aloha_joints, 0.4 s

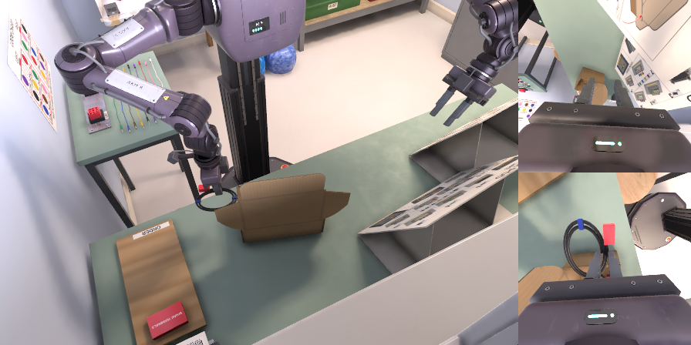R joints 81 77 -94 116 -77 -6 62, 389 -327 975, 2 4 -100, -92 40 0, 13. L joints 109 46 -120 68 -61 51 31, 591 258 1108, 0 -59 -81, 100 1 -1, 36. Torso joints 829. Base. Camera 982 -475 1764, -57 27 -78, 49 87 -6
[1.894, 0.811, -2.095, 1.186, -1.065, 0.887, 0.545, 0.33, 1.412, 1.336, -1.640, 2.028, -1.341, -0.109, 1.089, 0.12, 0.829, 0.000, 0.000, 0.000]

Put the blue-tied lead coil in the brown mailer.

[1.896, 0.814, -2.094, 1.190, -1.066, 0.886, 0.545, 0.33, 1.513, 1.033, -1.746, 1.951, -1.314, -0.098, 1.335, 0.06, 0.829, 0.000, 0.000, 0.000]
